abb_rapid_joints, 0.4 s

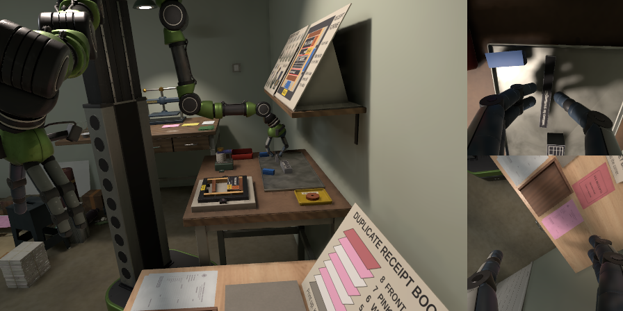R joints 42 64 22 -28 -115 -47, 529 -682 273, 0 0 -100, 100 0 0, 126, tips 0 -75 146, 12 74 147, -12 74 147. L joints 35 -2 89 7 -51 168, 438 453 32, -5 -2 -100, 90 43 -5, 26, tips 0 22 146, 12 -21 146, -12 -21 146. Torso joints 747. Base. Camera 1012 -891 473, -50 82 -29, 86 50 -7
T_ROB_R: MoveAbsJ [41.7,63.9,22.3,-28.2,-115.4,-47.2], vmax, fine, tool0;
T_ROB_R: g_MoveTo 126.1;
T_ROB_R: Set_thumb [0.0,-74.9,145.6];
T_ROB_R: Set_index [11.5,73.6,146.7];
T_ROB_R: Set_middle [-11.5,73.6,146.7];
T_ROB_L: MoveAbsJ [34.6,-1.7,89.0,7.4,-50.7,168.2], vmax, fine, tool0;
T_ROB_L: g_MoveTo 25.9;
T_ROB_L: Set_thumb [0.0,22.1,145.6];
T_ROB_L: Set_index [11.5,-20.9,146.2];
T_ROB_L: Set_middle [-11.5,-21.0,146.1];
Set_torso [747.0];
Set_base [0.0,0.0,0.0];

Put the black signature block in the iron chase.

T_ROB_R: MoveAbsJ [41.7,64.0,22.2,-28.2,-115.3,-47.2], vmax, fine, tool0;
T_ROB_L: g_MoveTo 16.7;
T_ROB_L: Set_thumb [0.0,17.1,145.5];
T_ROB_L: Set_index [11.5,-16.9,146.2];
T_ROB_L: Set_middle [-11.5,-17.0,146.1];
Set_base [0.0,0.1,0.0];
